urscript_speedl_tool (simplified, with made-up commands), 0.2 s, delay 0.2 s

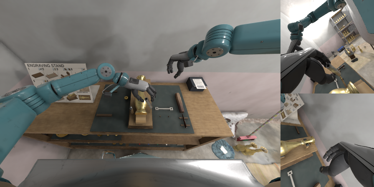R 172 321 383, 0 100 1, -41 -1 91, 27, tips 15 26 125, 24 68 126, 6 68 125. L 34 383 262, 40 91 -13, -91 41 5, 35, tips 15 -22 124, 24 -71 125, 6 -71 125. Base. Head 0 52. Camera 643, 0 79 61, 100 0 0

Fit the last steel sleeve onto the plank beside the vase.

right: speedl(in_tool([0.000, 0.000, 0.000, 0.00, 0.00, 0.00]), a=5)
right: rq_move(183)
right: set_thumb([0.000, 0.000, 0.000])
right: set_index([0.000, 0.000, 0.000])
right: set_middle([0.000, 0.000, 0.000])
left: speedl(in_tool([0.000, 0.000, 0.000, 0.00, -0.02, 0.01]), a=5)
left: rq_move(164)
left: set_thumb([0.000, 0.000, 0.000])
left: set_index([0.000, 0.000, 0.000])
left: set_middle([0.000, 0.000, 0.000])
set_base([0.000, 0.000, 0.00])
set_head([0.00, 0.00])
